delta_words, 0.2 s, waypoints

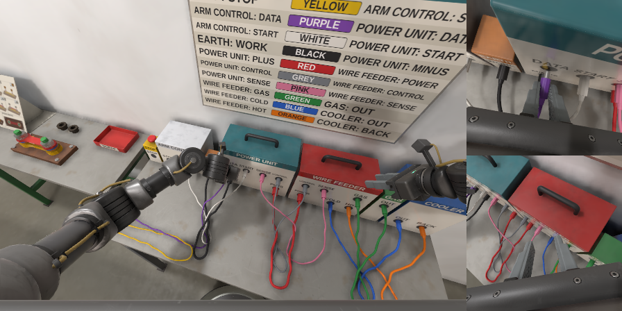R 412 505 309, -28 82 51, 88 0 47, 34. L -21 686 456, 15 87 48, 95 0 -30, 15. Base. Head 0 51. Camera 820, 0 78 62, 100 0 0

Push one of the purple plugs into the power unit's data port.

R right 0 L right 2 away 7 tipaway 0 close 15 B500500500 E500500
